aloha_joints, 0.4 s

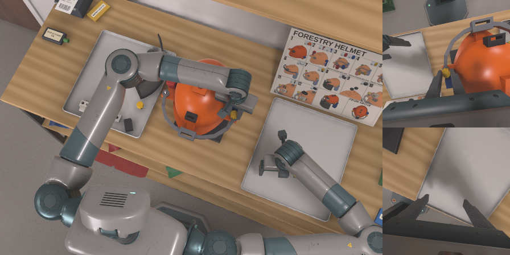R joints 71 72 -80 133 -99 89 46, 425 -360 98, 0 0 -100, 25 -97 0, 111. L joints 100 -4 -92 83 100 -89 80, 550 -155 227, 0 0 -100, 11 99 0, 26. Torso joints 704. Base. Camera 28 -255 1657, 28 15 -95, 32 -95 -6
[1.743, -0.063, -1.608, 1.444, 1.741, -1.547, 1.388, 0.20, 1.246, 1.249, -1.388, 2.317, -1.733, 1.548, 0.809, 0.87, 0.704, 0.000, 0.000, 0.000]

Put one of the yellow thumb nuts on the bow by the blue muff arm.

[1.700, -0.068, -1.556, 1.441, 1.692, -1.594, 0.275, 0.13, 1.246, 1.250, -1.387, 2.316, -1.732, 1.548, 0.807, 0.87, 0.704, 0.000, 0.000, 0.000]
